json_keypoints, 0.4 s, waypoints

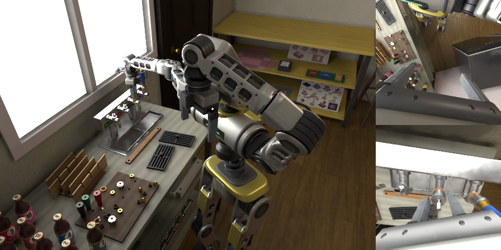R 70 -774 234, 1 0 -100, -64 -77 0, 42. L 280 136 643, 0 0 -100, 0 100 0, 110. Base. Camera 665 661 1124, -45 -67 -59, -82 57 -1
{"right": {"points": [69.3, -774.1, 353.5, 89.8, -750.2, 233.7, 50.4, -798.0, 233.4]}, "left": {"points": [280.1, 135.8, 762.8, 280.1, 200.9, 642.9, 280.1, 70.9, 642.8]}, "base": [0.0, 0.0, 0.000]}

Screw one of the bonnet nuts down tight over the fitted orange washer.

{"right": {"points": [69.7, -774.6, 353.5, 63.6, -743.8, 233.7, 76.7, -804.4, 233.4]}, "left": {"points": [279.7, 136.1, 763.0, 279.7, 201.1, 643.0, 279.6, 71.1, 643.0]}}
